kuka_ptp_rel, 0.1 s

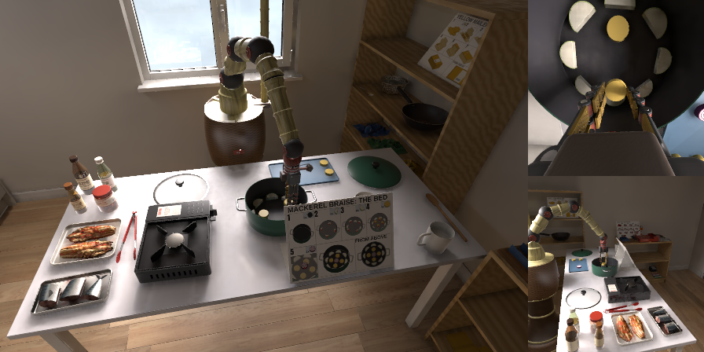R joints -17 37 29 74 0 39 101, 661 188 84, 0 0 -100, -99 -11 0, 43. Torso joints 241. Base. Camera 1608 -87 1022, -76 13 -63, 17 99 -1

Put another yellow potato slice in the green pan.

PTP_REL {A1 -0.01, A2 1.04, A3 0.29, A4 -0.53, A5 -0.01, A6 -0.82, A7 0.02}
GRIP(41.1)
